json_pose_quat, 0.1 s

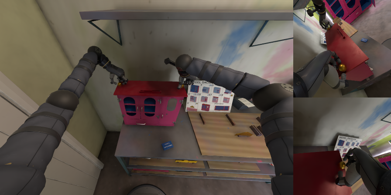R 650 -215 1191, -1 0 -100, 71 -70 -1, 23, tips 17 20 107, 16 73 107, 6 44 74, -10 40 66, -22 39 59. L 664 194 1190, 0 0 -100, 4 100 0, 22, tips 16 -21 106, 17 -73 107, 6 -43 74, -10 -40 66, -22 -39 59. Base. Camera 134 2 1571, 73 2 -68, 3 -100 0
{"right": {"position": [0.650, -0.215, 1.191], "rotation": [0.002, -0.922, -0.387, 0.003], "gripper": 0.023, "thumb": [0.017, 0.020, 0.107], "index": [0.016, 0.073, 0.107], "middle": [0.006, 0.044, 0.074], "ring": [-0.010, 0.040, 0.066], "little": [-0.022, 0.039, 0.059]}, "left": {"position": [0.664, 0.194, 1.190], "rotation": [0.002, -0.019, -1.000, 0.000], "gripper": 0.022, "thumb": [0.016, -0.021, 0.106], "index": [0.017, -0.073, 0.107], "middle": [0.006, -0.043, 0.074], "ring": [-0.010, -0.040, 0.066], "little": [-0.022, -0.039, 0.059]}, "base": [0.000, 0.000, 0.000]}

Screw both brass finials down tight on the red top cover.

{"right": {"position": [0.651, -0.216, 1.191], "rotation": [0.003, -0.846, -0.533, 0.003], "index": [0.016, 0.074, 0.107], "middle": [0.006, 0.044, 0.073], "little": [-0.021, 0.039, 0.059]}, "left": {"position": [0.662, 0.195, 1.190], "rotation": [0.002, 0.145, -0.989, 0.000], "index": [0.016, -0.073, 0.107], "little": [-0.021, -0.039, 0.059]}}
